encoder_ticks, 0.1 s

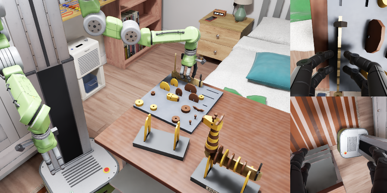R joints 3 -35 92 31 136 126 -48, 393 -193 91, -23 0 -97, -97 1 23, 126, tips 18 -74 147, 18 74 147, -18 74 147, -18 -74 147. L joints 58 6 52 33 34 -108 81, 341 633 52, 1 0 -100, 25 -97 0, 20, tips 19 18 146, 18 -18 147, -18 -18 146, -18 17 146. Torso joints 809. Base. Camera 1124 -289 855, -62 48 -62, 63 77 -3
2088,1654,3094,2395,3597,3482,1505,126,18,-74,147,18,74,147,-18,74,147,-18,-74,147,2706,2114,2635,2426,2438,816,2975,20,19,18,146,18,-18,147,-18,-18,146,-18,17,146,809,0,0,2048

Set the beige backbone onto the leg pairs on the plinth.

2089,1654,3094,2396,3597,3481,1505,126,18,-74,147,18,74,147,-18,74,147,-18,-73,147,2706,2118,2614,2426,2425,843,2961,10,19,13,146,18,-13,147,-18,-14,146,-18,13,146,809,0,0,2048
